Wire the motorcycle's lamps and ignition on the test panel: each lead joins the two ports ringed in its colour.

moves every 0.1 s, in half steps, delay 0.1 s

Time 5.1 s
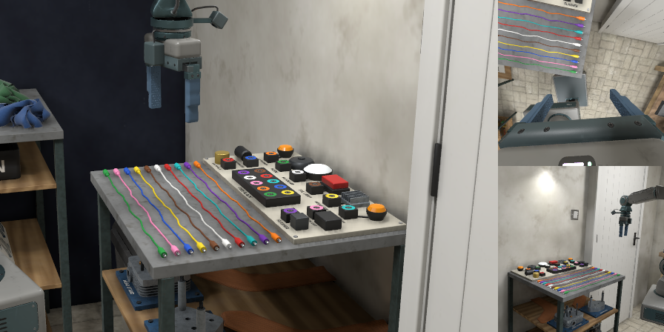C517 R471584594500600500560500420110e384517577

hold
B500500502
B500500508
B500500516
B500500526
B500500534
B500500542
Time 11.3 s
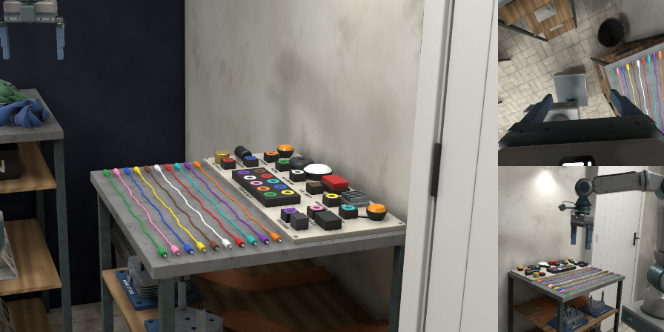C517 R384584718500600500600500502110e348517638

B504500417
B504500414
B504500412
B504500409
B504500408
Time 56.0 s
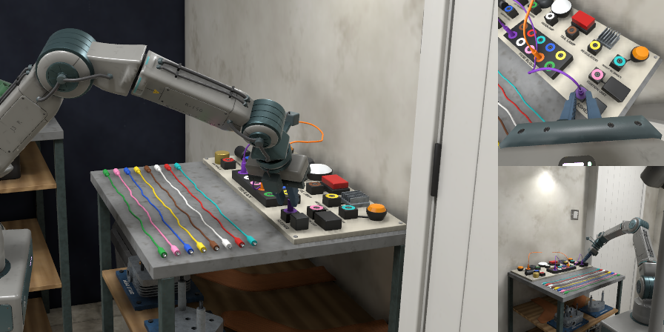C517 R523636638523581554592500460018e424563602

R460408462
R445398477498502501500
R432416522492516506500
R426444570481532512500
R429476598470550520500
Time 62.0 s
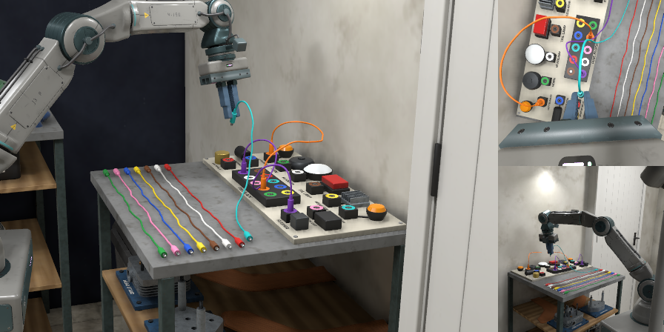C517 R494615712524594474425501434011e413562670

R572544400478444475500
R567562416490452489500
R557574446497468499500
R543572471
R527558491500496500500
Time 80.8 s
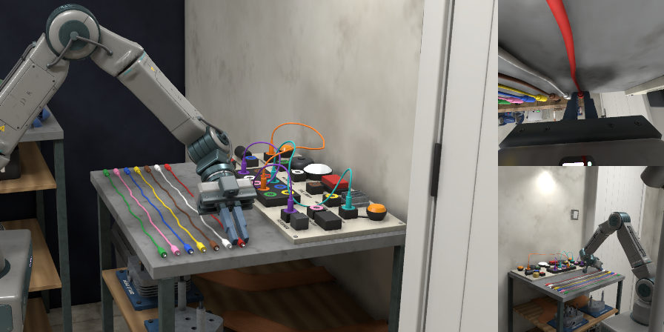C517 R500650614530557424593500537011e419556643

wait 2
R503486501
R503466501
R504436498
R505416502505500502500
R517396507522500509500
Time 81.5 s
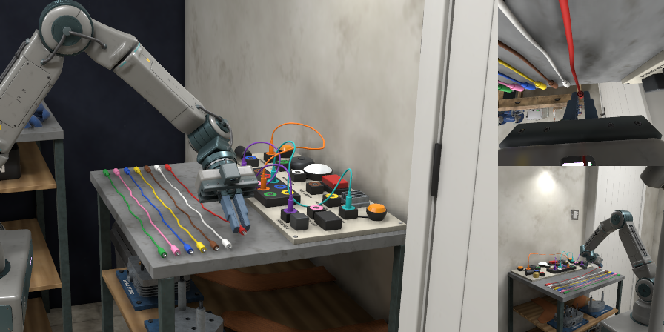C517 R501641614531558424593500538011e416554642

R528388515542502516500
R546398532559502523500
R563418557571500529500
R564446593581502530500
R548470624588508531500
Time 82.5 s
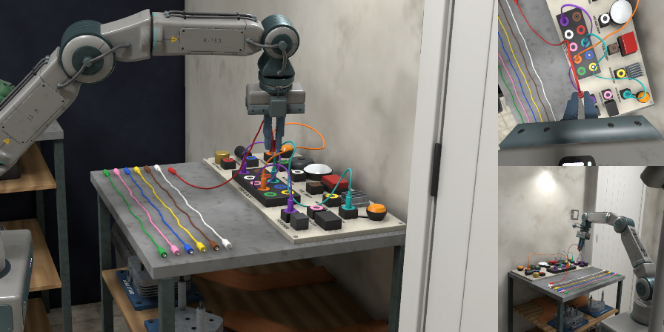C517 R514615660500593536600499504011e427561624

R476526645555560498500
R480542641532556497500
R487560628513550500500
R500572599503532501500
R507576566
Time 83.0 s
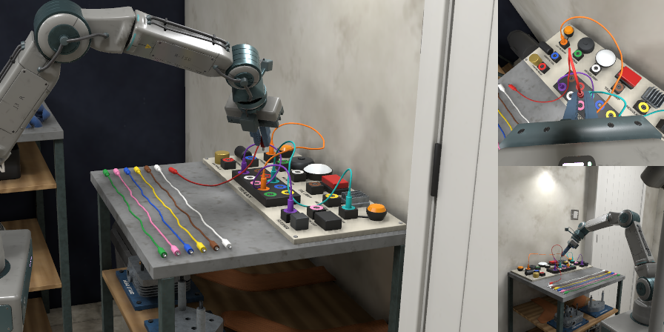C517 R510625693522581555592501462011e418554630

R512566532
R509550518
R505528509
hold
hold
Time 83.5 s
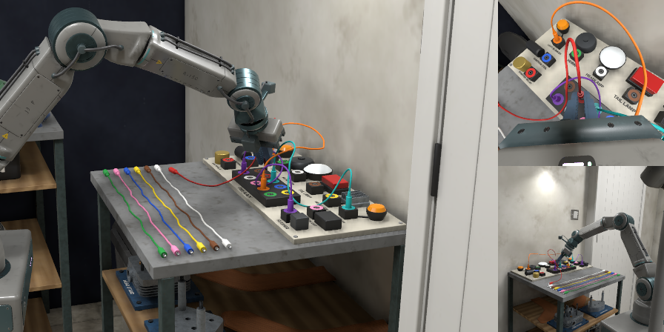C517 R513636698522581554592501461011e423558632

hold
hold
hold
hold
R501506497499502498500
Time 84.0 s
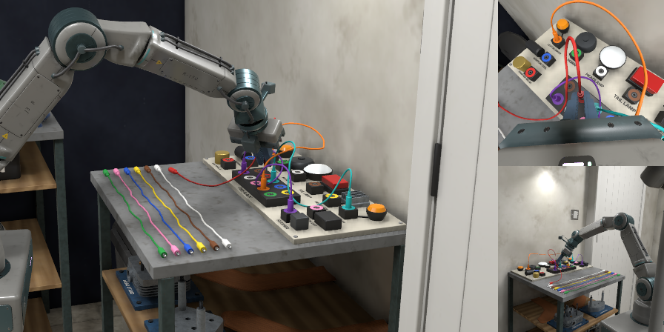C517 R513636697522581554592501461011e423558632

R501514497
R501518497499500498500
R500518500
R500518500
R500520500
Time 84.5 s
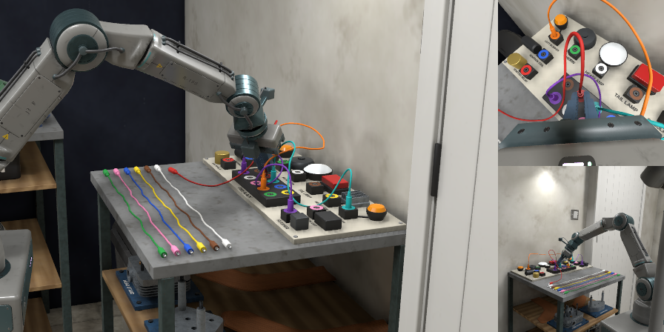C517 R513639697523581554592500460011e424559632

R499524498
R499528498
R499530498
R499528498
R499524498
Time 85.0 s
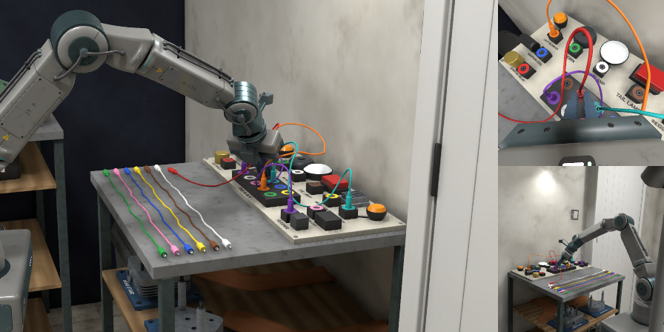C517 R513641697524580555592499460011e425559631

hold
hold
hold
hold
R499514498
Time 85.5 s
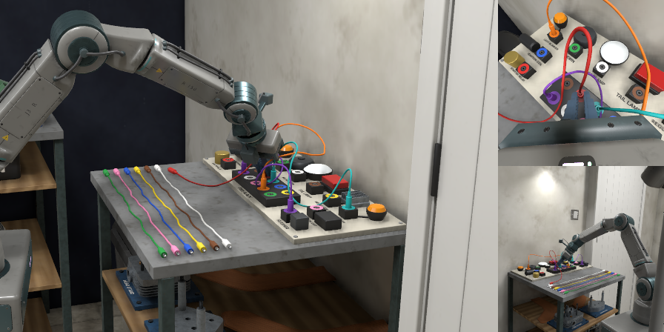C517 R513641697525580555592499460011e425559631

R499506498
R499502498
R499498498496500502510
R499498498498500501508
hold
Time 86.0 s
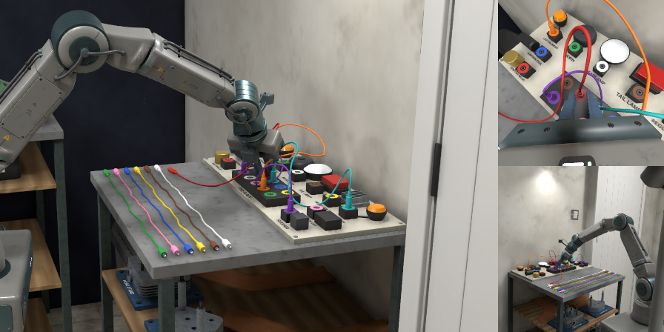C517 R513641697523581554592500460020e425559632

hold
R499498498
R495488491
R493472481
R484450470
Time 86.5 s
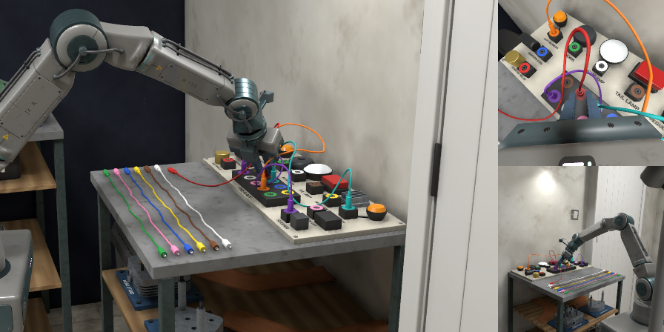C517 R512640696523581554592500460019e424559631

R477432460
R466412448
R456398442496502502500
R441396456488516506500
R428410479480532513500
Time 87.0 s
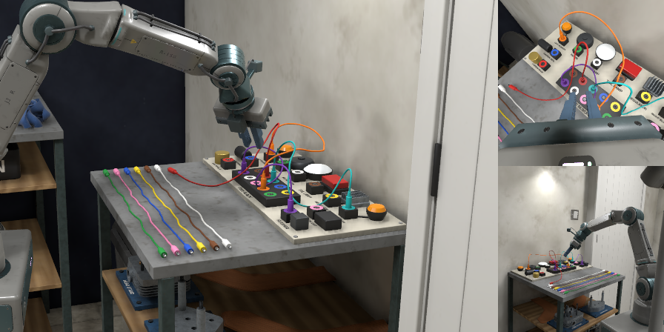C517 R503617683524583550590500456019e406547628

R429450514469550523500
R438488537464562530500
R446514553461572538500
R446520557464576543500
R446524557469578550500
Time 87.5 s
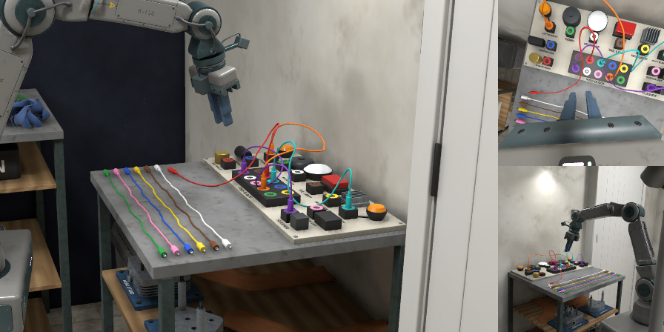C517 R486612691515598511555501416019e401546641

R447528559476578553500
R447530559484578556500
R447530559492576558500
R448532556502576560500
R452534554510576558500
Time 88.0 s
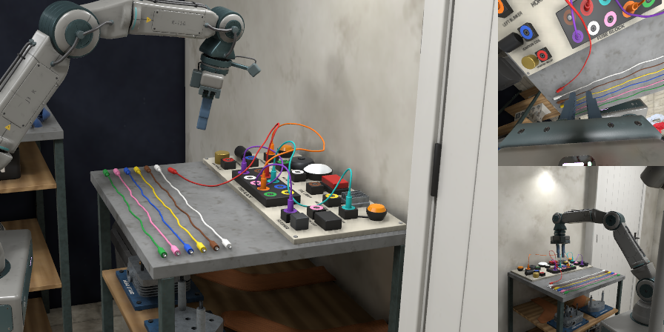C517 R473619706469595503490500400019e418559655

R453534553518578556500
R457536552525578552500
R458542549532576549500
R460548548536574544500
R463556542533560533500
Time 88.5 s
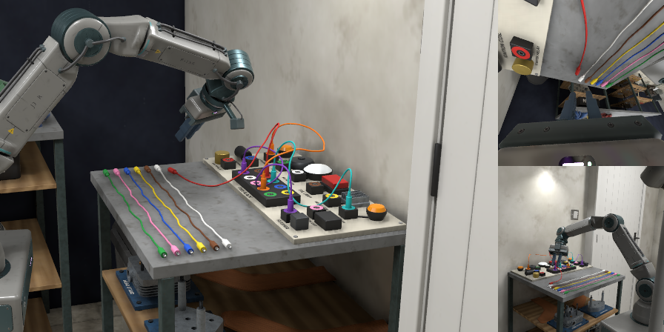C517 R462630719447568551431500428019e420559649

R466564535524542519500
R477560525513522507500
R489548513504508503500
R497528504
R498512501500500500500
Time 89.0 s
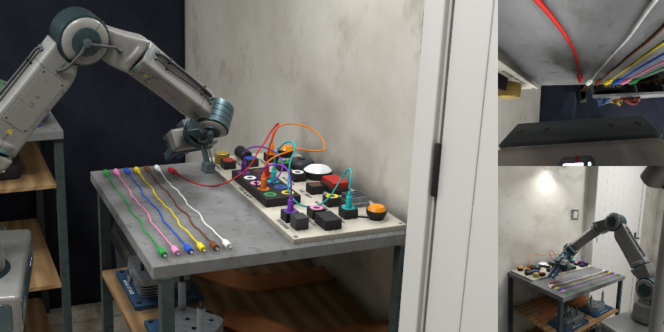C517 R457642725453557567418499442019e421559647

hold
hold
hold
R499510498
R499522498
R499530498
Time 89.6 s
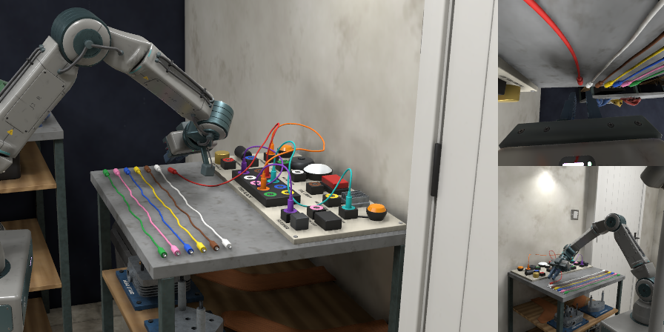C517 R456644725453557567418500442019e423560647

R499530498
R500524500
R502516499
hold
hold
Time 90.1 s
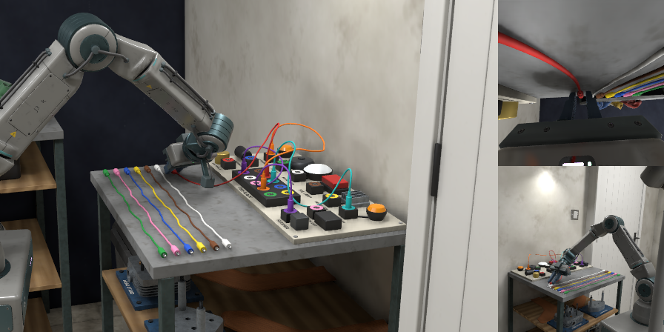C517 R456649725453557567418500442018e425562648

R500502500500500500482
hold
hold
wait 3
R501486497
R503470494499500498500
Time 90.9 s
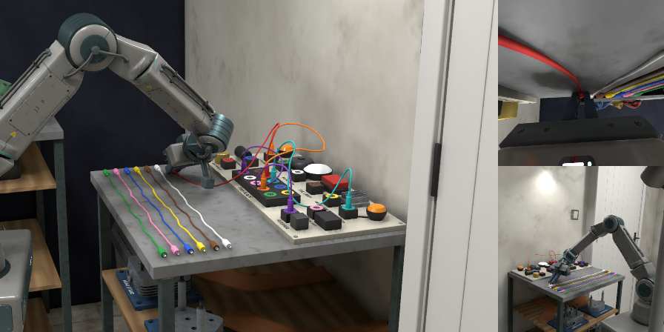C517 R456649724453557567418500442011e424562647

R505446493491500491500
R510432493478500484500
R514424497456498471500
R520426499438498458500
R531428507429498449500
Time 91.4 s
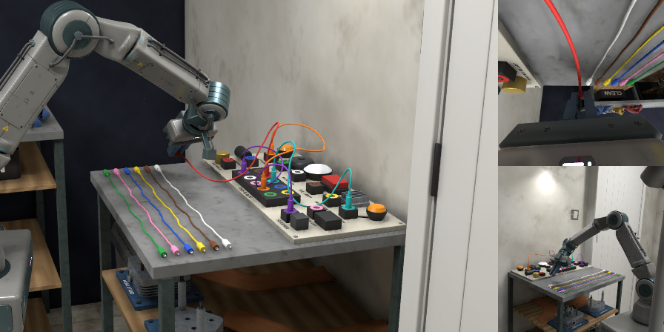C517 R459635723462576553419500442011e411553650

R543432509426496444500
R556444512428484443500
R559456514431470441500
R565470513435462439500
R570482509439458439500
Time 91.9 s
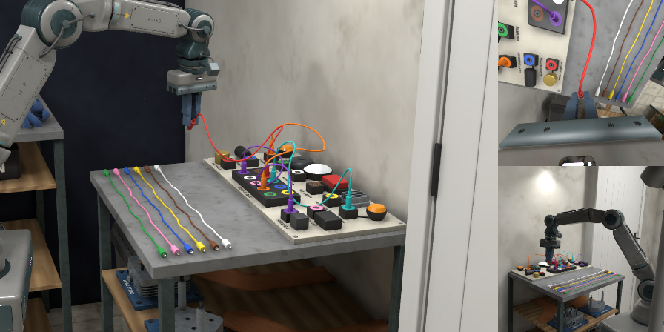C517 R471620726505600496428501430011e404557669

R570516504448456439500
R567548504459454442500
R555568506475462461500
R542572507489474483500
R530562505496486497500
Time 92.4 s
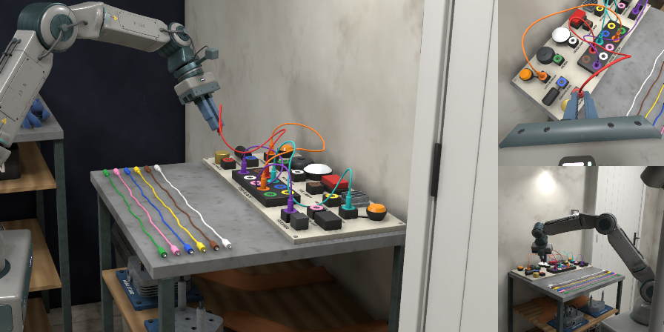C517 R486628728552581474456500410011e399560678

R517542502
R505522502
hold
hold
R500500500
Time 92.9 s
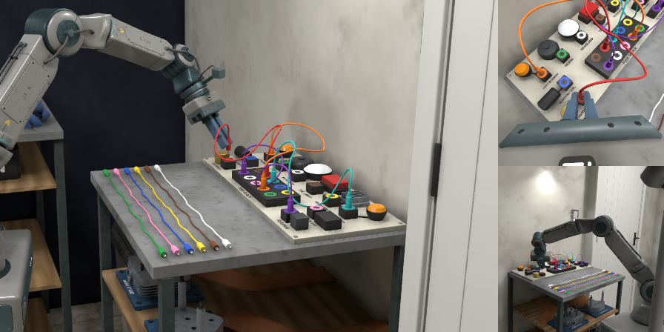C517 R489636728553581476460499408011e401562680

hold
hold
hold
hold
R499506498501500502500
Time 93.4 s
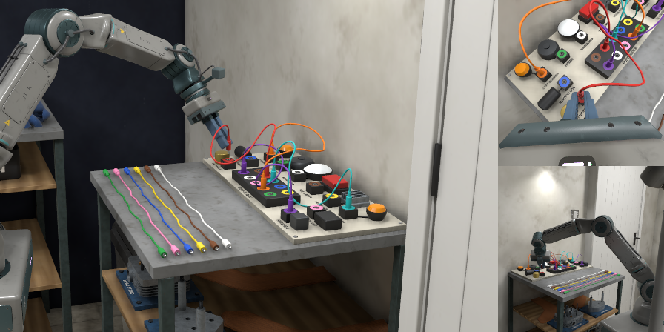C517 R489636728553581476460499408011e401562680

R499514498
R501520497503500501500
R500520500
R500520500
R500522500
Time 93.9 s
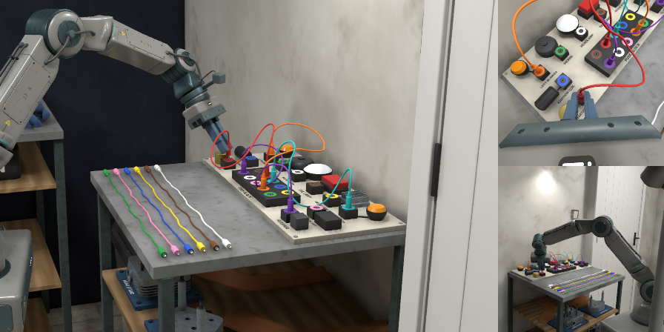C517 R489639728553582477460500408011e402563680

R500524500
R500528500
R500530500
R500528500
R500524500500500504500
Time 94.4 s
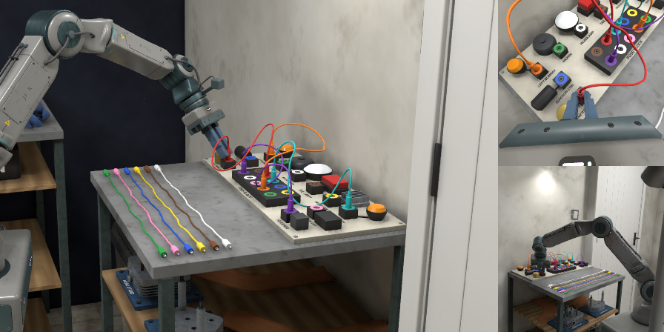C517 R489642728554581477460500408011e402563681

hold
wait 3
R500514500
R500504500
R500500500
R500498500501500502510
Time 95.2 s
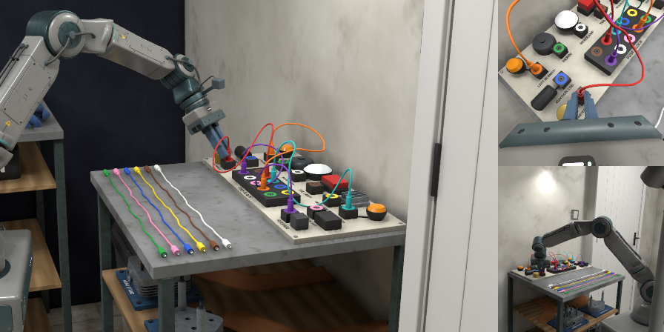C517 R489642728553581477460500408011e402563681

R500498500501500502507
R498496501
R491486505
R481470507
R467448510
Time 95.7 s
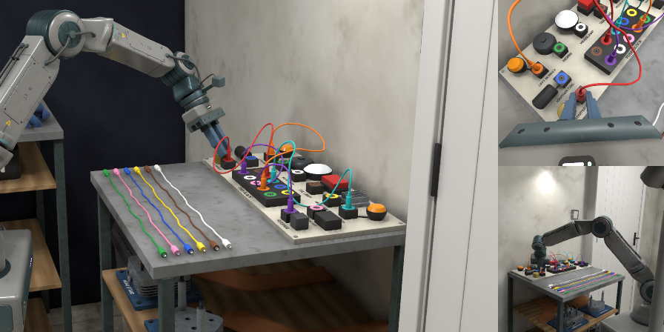C517 R488640729552582477460500408018e402563680

R457430509
R445408499
R440396479501498502500
R454410438503486510500
R476440402506470520500
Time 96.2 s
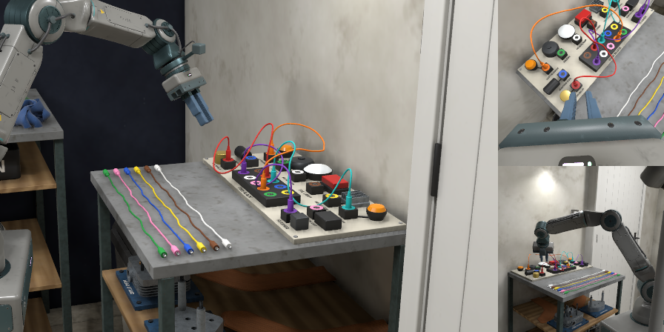C517 R475617725552583480464500407018e391551669

R500474383508452532500
R510494384506438542500
R515508391502432546500
R515512391498430548500
R515514391492426549500
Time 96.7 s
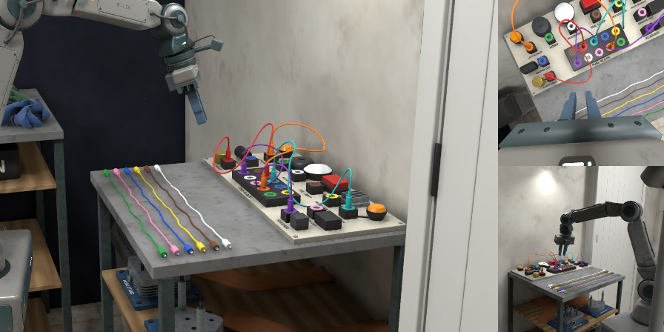C517 R477614699528596501508499400018e389543648

R518516387485424550500
R521520383476420549500
R522520378469418545500
R522522378463418542500
R522522378456418536500
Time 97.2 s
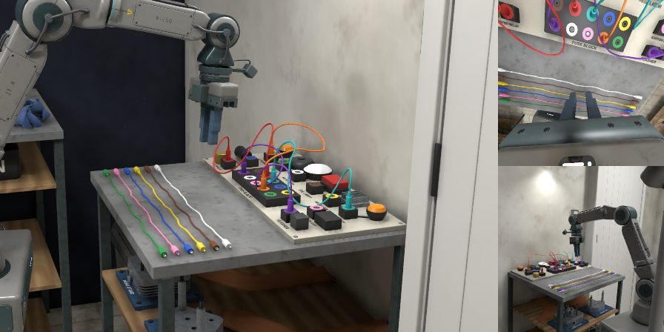C517 R483619666486598484575500433018e409550644

R524524382450418530500
R523524384447418523500
R524528386445418515500
R524530389445418506500
R524534391447422498500
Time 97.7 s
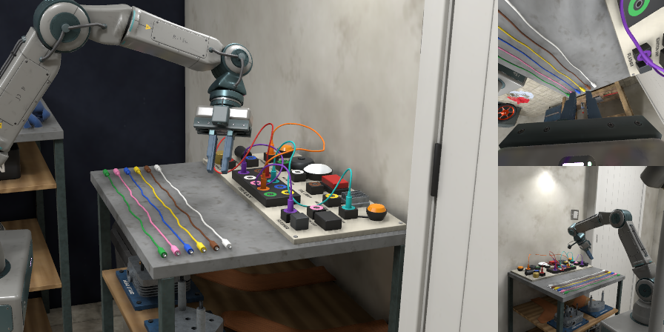C517 R489626637498577436600500498018e412552645

R525542388452430491500
R522550394464444492500
R516556413479466495500
R510556441
R509548469
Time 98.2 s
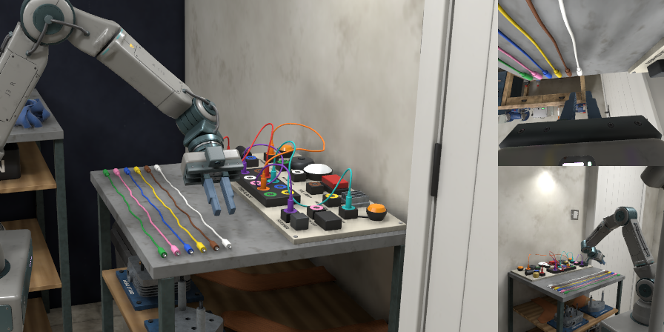C517 R493639613529558423593501536018e409550642

R503532487
R501514497
hold
hold
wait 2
R503510501499498498500
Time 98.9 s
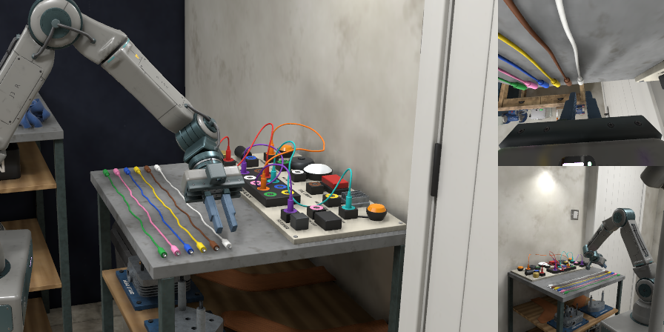C517 R494643611529558424593500536018e411551642

R506522503499496498500
R506530503
R503530501
R500524500
R500514500
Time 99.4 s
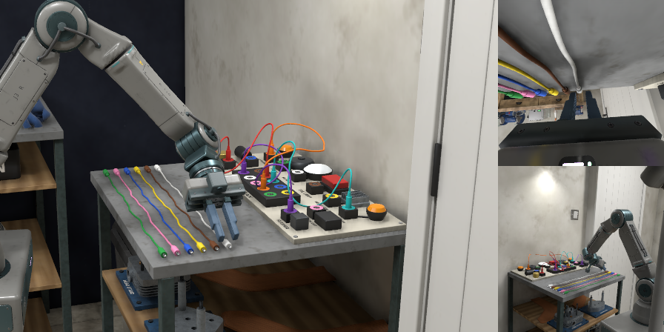C517 R495648612531557424593500538018e414553643

R500506500
hold
hold
R500502500500500500482
hold
hold
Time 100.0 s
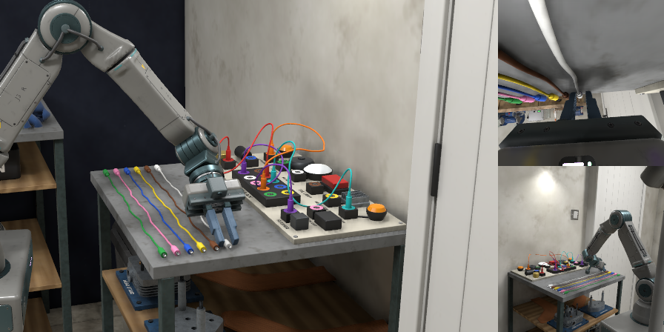C517 R495650612531557424593500538011e415554644

hold
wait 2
R502486499
R502468499
R502440499
R505418502503500501500
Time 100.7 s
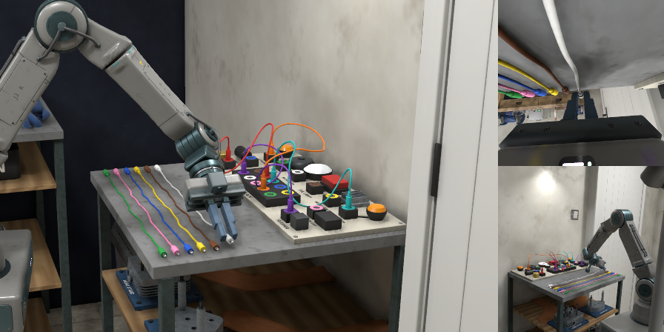C517 R495644612531557424593500538011e412552643

R514394509512500505500
R523382518525502509500
R537384537542500516500
R551396555554500522500
R564420584563500526500
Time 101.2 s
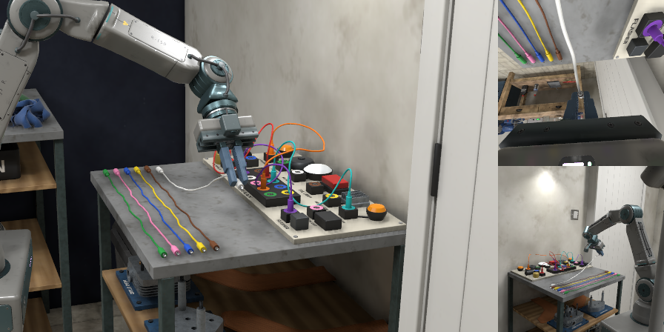C517 R502616619524578442593500537011e405547636

R567444612568502528500
R562470632572510526500
R552484644575524522500
R541498652577540519500
R533506656578550516500
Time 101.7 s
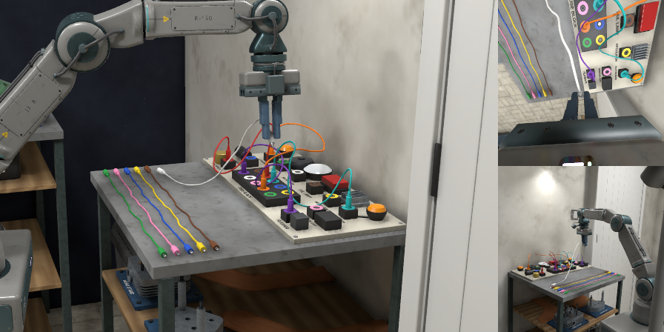C517 R516607652502600498598499522011e430564635

R529514656579554509500
R529522656578556503500
R529534652565558496500
R532550644550554492500
R532570623529546494500
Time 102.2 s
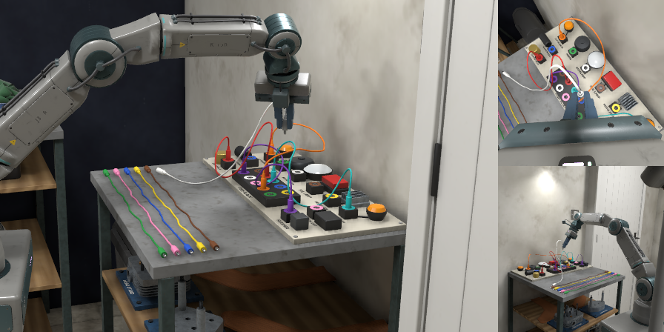C517 R524613690513584553597500475011e431565634

R531586599512534498500
R529592568503520501500
R523586544
R516568521
R510548511
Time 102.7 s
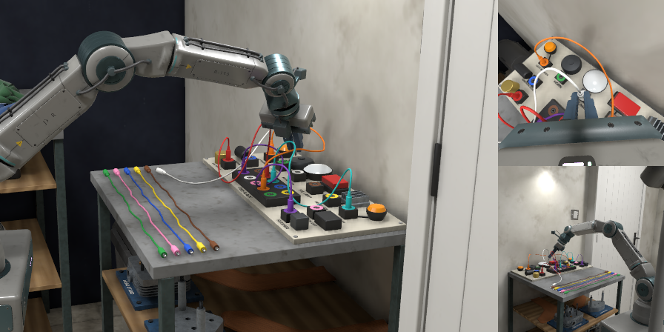C517 R530631705522581554592502460011e435570641

R505526504
hold
hold
R497500499
hold
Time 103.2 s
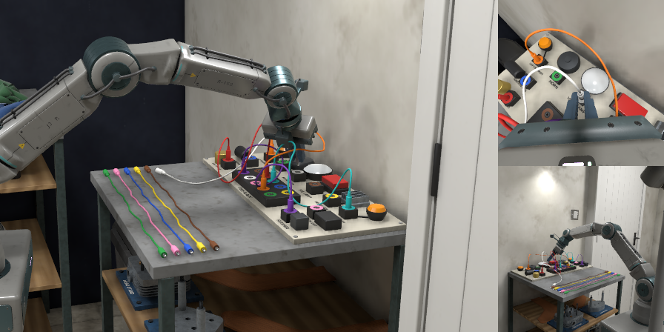C517 R531636706522581554592502460011e437572641

hold
hold
hold
R500508500499500498500
R501514497496500497500
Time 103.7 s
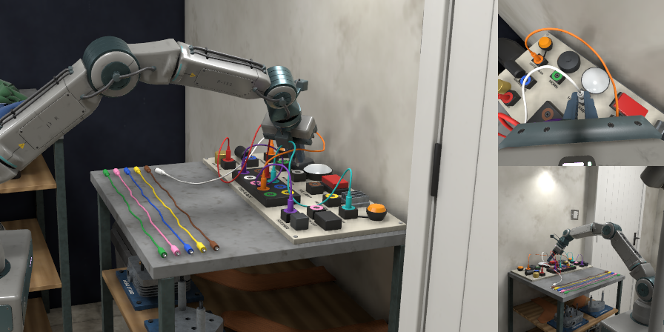C517 R530636706522581554592501460011e437572641

R499518498
R500518500
R500520500
R500522500
R499526498
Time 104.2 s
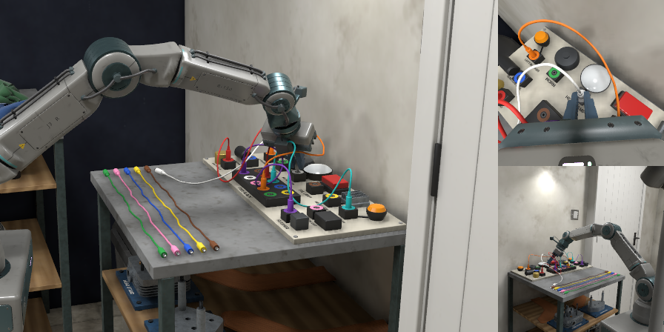C517 R531640706524581553592499460011e437573641

R499532498
R499534498
R499532498
R499528498
hold
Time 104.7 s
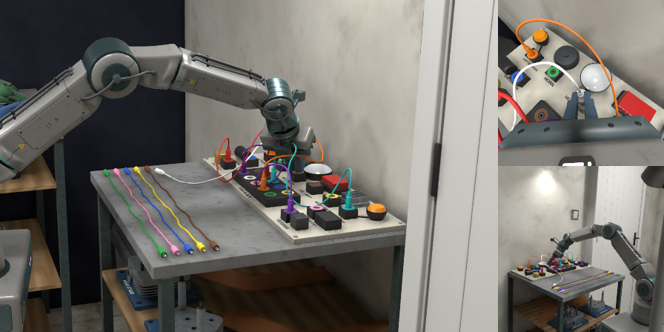C517 R531642706525580554592499460011e438573641

hold
hold
hold
R499516498
R499506498
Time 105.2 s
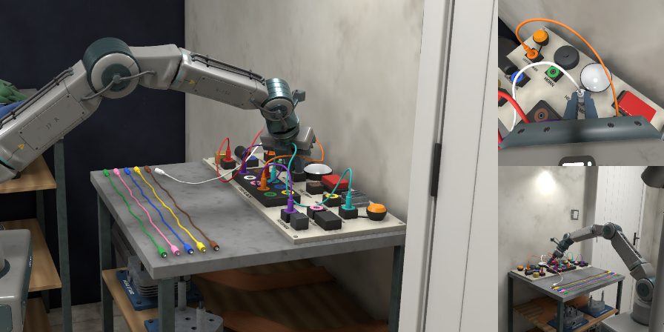C517 R531642706525580554592499460011e438573641

R499500498
R499498498499500503510
R499498498498500501508
R499496498
R495486491
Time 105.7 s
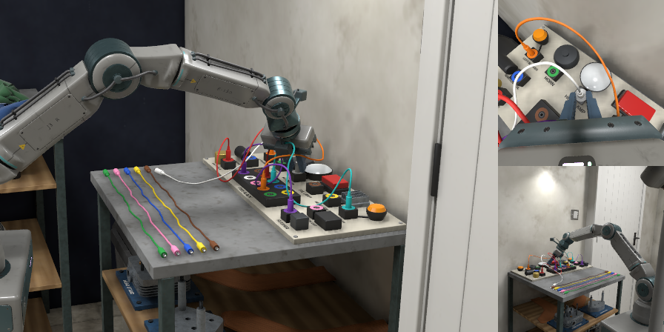C517 R531641706523582553592500460019e437573641

R491472482
R482450469
R474434459
R460412449
R444400448499502503500
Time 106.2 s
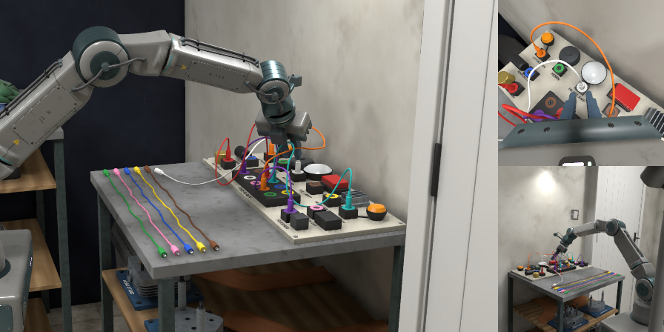C517 R525628698523582553592500460019e430564636

R420400458492514506500
R404414475481528512500
R396444504466548522500
R402472524458564533500
R408494541457574543500
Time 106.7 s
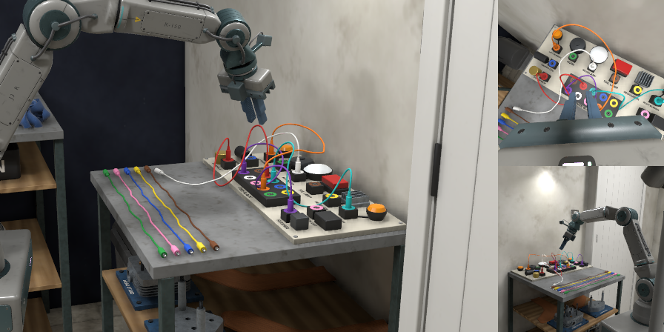C517 R502610694523593528575501434019e408549642

R410504544461578547500
R412514548467580553500
R413522550473578557500
R416528550483576558500
R419532549490574559500
